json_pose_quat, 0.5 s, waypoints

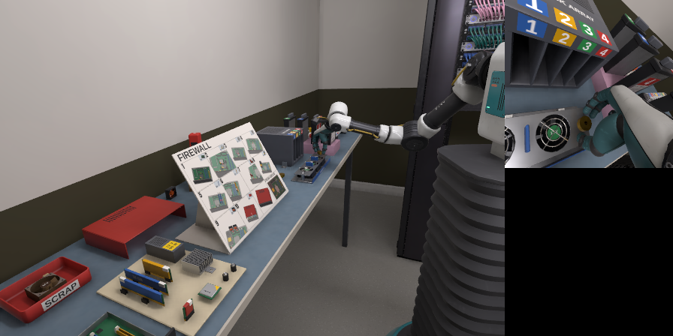R 483 -538 54, 0 -1 -100, 53 -85 1, 34, tips 15 23 124, 23 72 126, 6 71 125, -10 40 66, -22 40 59. Base. Camera 563 854 479, 17 -92 -34, -99 -16 -6
{"arm": {"position": [0.483, -0.538, 0.054], "rotation": [0.003, 0.962, 0.275, -0.002], "gripper": 0.034, "thumb": [0.015, 0.023, 0.124], "index": [0.023, 0.072, 0.126], "middle": [0.006, 0.071, 0.125], "ring": [-0.010, 0.040, 0.066], "little": [-0.022, 0.040, 0.059]}, "base": [0.000, 0.000, 0.000]}

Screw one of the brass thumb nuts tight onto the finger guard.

{"arm": {"position": [0.483, -0.539, 0.054], "rotation": [0.000, 0.717, 0.697, 0.000], "gripper": 0.020, "thumb": [0.015, 0.028, 0.125], "index": [0.023, 0.064, 0.126], "middle": [0.006, 0.065, 0.125], "ring": [-0.010, 0.040, 0.065], "little": [-0.021, 0.039, 0.059]}}
